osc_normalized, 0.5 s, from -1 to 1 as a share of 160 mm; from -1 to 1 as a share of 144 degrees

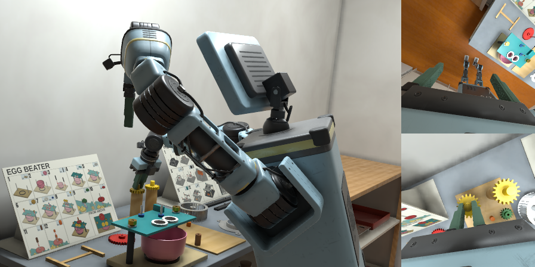R 645 -527 969, 33 -18 -93, -48 -87 0, 17. L 406 161 1332, 0 0 -100, 0 -100 0, 110. Base. Camera -104 1510 1544, 24 -96 -16, -96 -26 9

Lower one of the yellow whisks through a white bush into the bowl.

[0.000, -0.002, 0.302, 0.000, 0.000, 0.000, 1.00, 0.000, 0.000, 0.000, 0.000, 0.000, 0.000, -1.00, 0.000, 0.000, 0.000]
